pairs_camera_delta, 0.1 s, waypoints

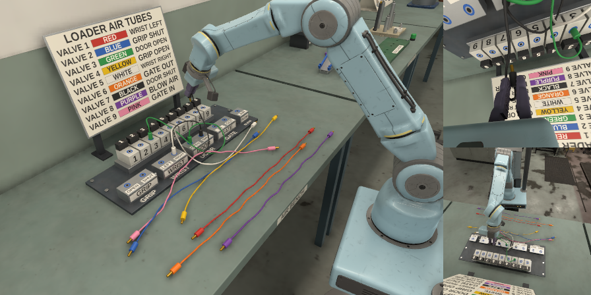R -101 -174 1025, -36 53 77, -66 44 -61, 12. Base. Camera 1472, -3 -82 -57

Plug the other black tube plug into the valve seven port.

position x=-17 y=+27 z=+70 rotation rx=+5.7 ry=+2.4 rz=+8.3 grip=-11 | base forward=+0 left=+0 turn_left=+0.0
